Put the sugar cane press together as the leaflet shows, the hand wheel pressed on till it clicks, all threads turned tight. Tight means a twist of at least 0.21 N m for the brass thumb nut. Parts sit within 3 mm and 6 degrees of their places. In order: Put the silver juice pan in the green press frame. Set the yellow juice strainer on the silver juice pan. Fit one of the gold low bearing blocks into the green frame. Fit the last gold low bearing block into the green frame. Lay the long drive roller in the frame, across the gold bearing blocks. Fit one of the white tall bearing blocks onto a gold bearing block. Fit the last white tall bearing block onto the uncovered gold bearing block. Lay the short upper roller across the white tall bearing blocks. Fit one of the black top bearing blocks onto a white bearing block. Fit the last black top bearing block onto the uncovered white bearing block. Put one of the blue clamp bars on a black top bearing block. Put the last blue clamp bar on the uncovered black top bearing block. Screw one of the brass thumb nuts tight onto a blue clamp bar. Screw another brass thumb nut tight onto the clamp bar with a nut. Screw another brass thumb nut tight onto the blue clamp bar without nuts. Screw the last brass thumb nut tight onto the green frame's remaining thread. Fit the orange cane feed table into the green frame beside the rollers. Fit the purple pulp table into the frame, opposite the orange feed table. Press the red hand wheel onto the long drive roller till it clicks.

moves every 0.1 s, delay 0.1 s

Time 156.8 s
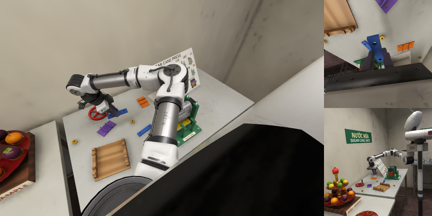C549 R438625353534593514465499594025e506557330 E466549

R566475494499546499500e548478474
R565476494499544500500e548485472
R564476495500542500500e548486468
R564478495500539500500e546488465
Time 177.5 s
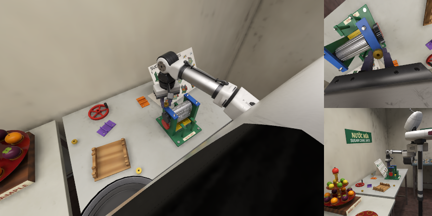C549 R499614355499600501405499467026e561568289 E466549

R499501501500525500500
R499501500500549500500e500493499
R499501500500561500500
R499501500500562500500e500490498
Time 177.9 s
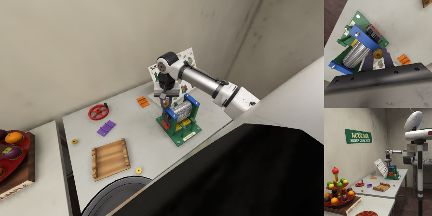C549 R499615355499600502400499510026e561567289 E466549

R499501500499562501500
R499501500499562501500e499490499
R499501500499562501500
R500501500499563500500e499487498
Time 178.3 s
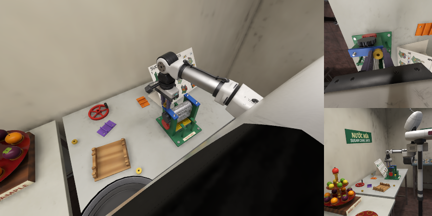C549 R499615355499600502443498582026e561563289 E466549

R500501500499563500500
R500501500499562500500e499488498
R500501500499562501500e498486498
R500501500499562501500
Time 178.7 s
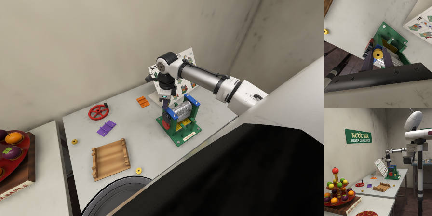C549 R499615356499600502527499596026e560559288 E466549

R500501500499562501500e498488498
R500501500499562501500
R500501500499562501500e497484497
R500501499499562501500
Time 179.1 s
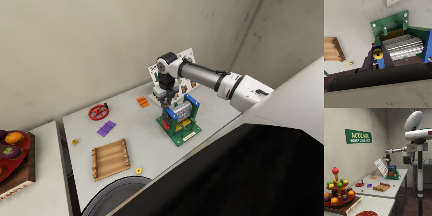C549 R499615356499600502591500542026e559553287 E466549

R500501499499563501500e496484497
R500501499499563501500e499498500
R499501499499562501500
R499501500499562501500
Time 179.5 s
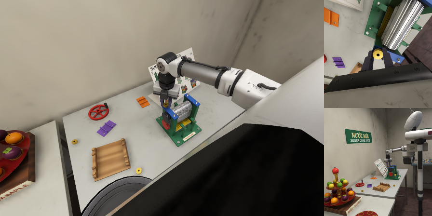C549 R499615356500600502590501456026e558548287 E466549

R499501500500562502500e502504499
R499501500500562501500
R499500500500562501500
R499500500500558501500
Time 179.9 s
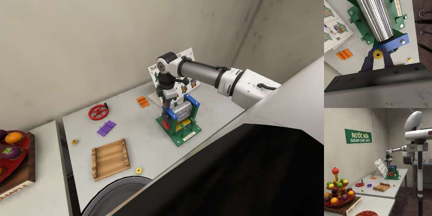C549 R499615356500600501525501403026e558548287 E466549

R499500500500538501500
R499500500500516501500
hold
hold
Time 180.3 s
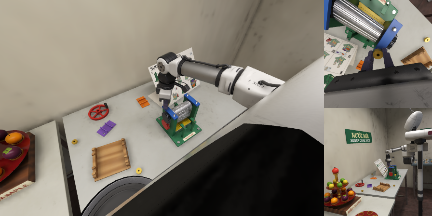C549 R499615356500600501480501402026e557545286 E466549

R499500501500499501510
R499500501500499501508
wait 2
R500500500500496500500
R500500499500476500500e502505500
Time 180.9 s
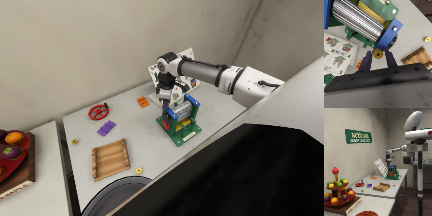C549 R499615356499600501480501402034e557545286 E466549

R500500499500453500500
R499500500501440500500e504514502
R500500501501438500500
R500500500500438500500e504515502
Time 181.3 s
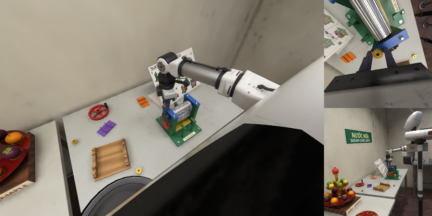C549 R499615356499600501533502406034e559549286 E466549

R500501500500438500500
R500501500501438500500e503515502
R500500500501438500500
R500499500501438499500e501512503
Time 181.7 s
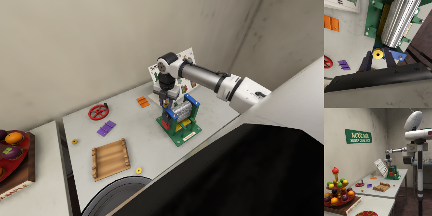C549 R499615356498600501594502465034e560556287 E466549

R500500500500438499500e501509502
R499501500500438499500
R500500500500438500500e501511502
R500500500500438500500
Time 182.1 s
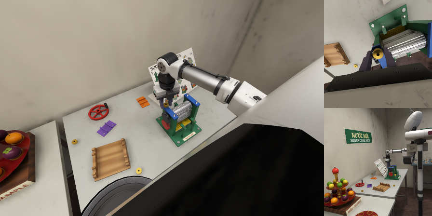C549 R499615356499600501587500549034e561561288 E466549

R500500500501438500500e501510501
R499501500501438500500
R500500500501438500500e500507501
R500500500500438500500
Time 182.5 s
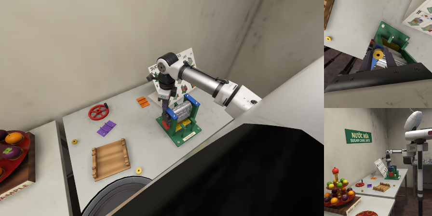C549 R499615356499600502519499598034e561565289 E466549

R500500500501438499500e500506501
R500500500501438499500
R500500500501438500500e500507501
R500500500500438500500
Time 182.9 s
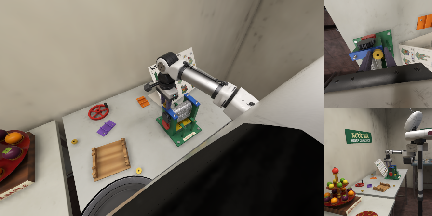C549 R499615356499600502437498578034e561568289 E466549

R500500500500438500500e500505501
R500500500501437500500
R500500500501441500466
R500501500500462500500e500503500
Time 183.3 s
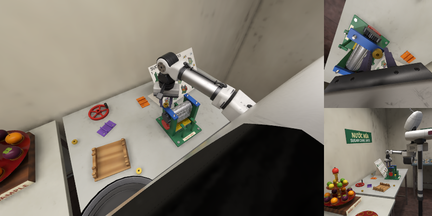C549 R499615356499600501400499501034e561572290 E466549

hold
R500500500500498500500
hold
R499499500500500500500
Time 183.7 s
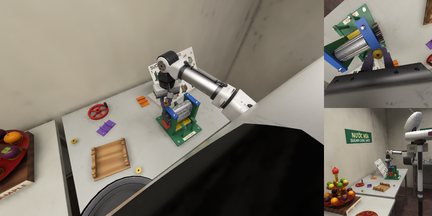C549 R499614356499600501405499468026e561571290 E466549

R499499500500504500500
R499499500500524500500
R499499499500547500500
R499499499500560500500e501493498
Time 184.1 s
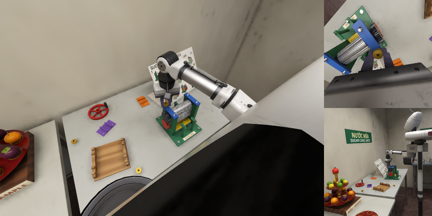C549 R499614356499600501401499488026e561571290 E466549

R499499499499563500500
R499499499499563500500e500492500
R499499500499563501500e500491499
R499499500499563501500
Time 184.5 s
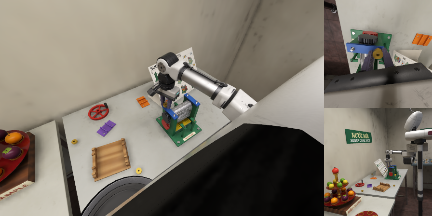C549 R499616356499600502426498567026e561570289 E466549

R499499500499564500500e499491500
R499499500499563500500
R499499500500562501500e499489499
R499499500499562501500
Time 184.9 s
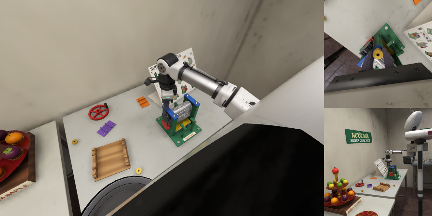C549 R499616356499600502505498600026e561567289 E466549

R499499500499562501500e499487498
R499499500499563501500
R499499500499563501500
R499499500500562501500e498488499
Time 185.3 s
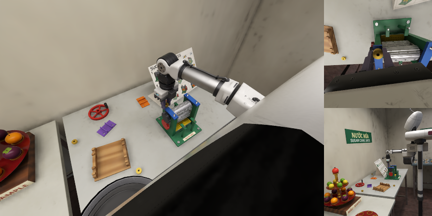C549 R499615356499600502580500560026e561562288 E466549

R499499500500562501500
R499499500499562501500e498486498
R499499500499562501500
R499499500500562501500e497485498
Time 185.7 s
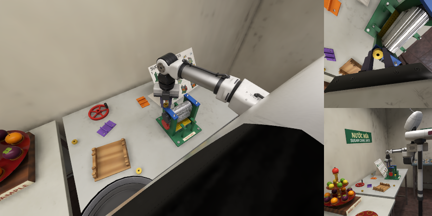C549 R499616355499600501597501477026e560557288 E466549

R500498500500562501500
R500498500500562501500e497485497
R500498500500562501500
R500498500500563501500e496483497
